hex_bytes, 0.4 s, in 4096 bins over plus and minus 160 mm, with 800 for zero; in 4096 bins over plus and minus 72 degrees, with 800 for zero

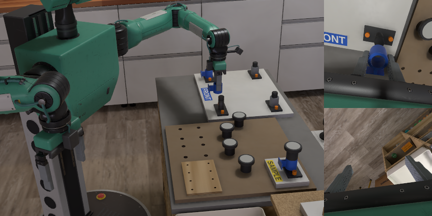R -261 611 830, 0 100 0, 46 0 89, 110. L 191 803 1633, 0 100 0, 7 0 -100, 37. Base. Camera 942, -3 48 88, 100 5 0

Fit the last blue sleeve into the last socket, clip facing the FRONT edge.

80080080080080080000084180983C8017FF80EC34800800800
